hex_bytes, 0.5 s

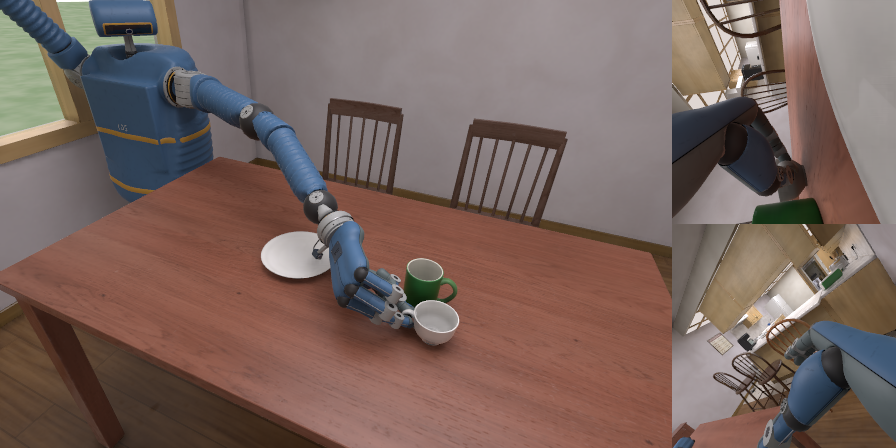R -1051 345 1008, 87 24 -43, -41 -11 -90, 154, tips 26 -17 196, 37 167 199, 7 168 200, -22 168 194. L 156 564 550, 85 41 -34, 30 14 94, 0, tips 27 -56 197, 31 -85 199, 11 -70 117, -18 -65 104. Camera 1360, 2 54 84, 100 -3 0

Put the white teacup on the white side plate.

7FF80280580080080000080080080080080080080080080080080080074A7CC77C800800800FFF7F97CB7F880984F7F07FF7FB7C68007EF7D0
